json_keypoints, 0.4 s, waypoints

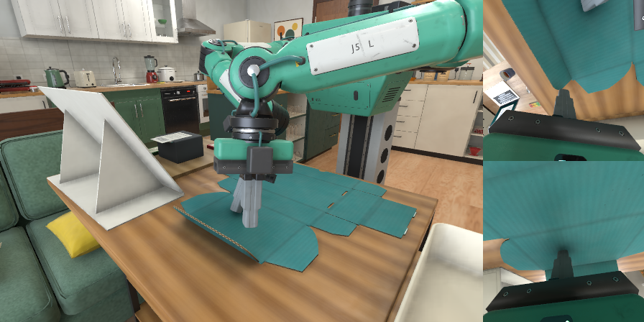R 665 114 18, 50 6 -86, -13 99 -1, 0. L 740 246 85, 18 14 -97, -89 44 -10, 0. Base. Camera 957 504 303, -58 -74 -35, -78 62 -2
{"right": {"points": [604.1, 106.0, 121.3, 665.9, 103.8, 18.0, 663.2, 123.6, 17.9]}, "left": {"points": [718.0, 229.8, 201.6, 730.7, 250.7, 83.7, 748.6, 241.9, 85.7]}, "base": [0.0, 0.0, 0.000]}

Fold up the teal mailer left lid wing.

{"right": {"points": [606.8, 105.9, 113.5, 668.4, 103.4, 10.1, 665.7, 123.2, 9.9]}, "left": {"points": [657.6, 281.6, 180.6, 691.3, 307.1, 67.8, 703.8, 291.3, 69.8]}, "base": [-0.3, 0.1, 0.000]}
